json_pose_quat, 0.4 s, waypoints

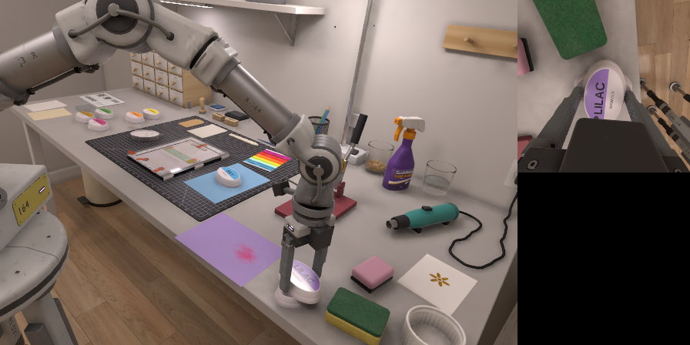R 625 -40 40, 0 0 -100, -87 -49 0, 64. Camera 499 -523 504, 6 89 -46, 100 -3 7
{"arm": {"position": [0.625, -0.040, 0.040], "rotation": [0.001, -0.863, 0.505, -0.001], "gripper": 0.064}}

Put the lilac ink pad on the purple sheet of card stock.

{"arm": {"position": [0.625, -0.040, 0.061], "gripper": 0.053}}
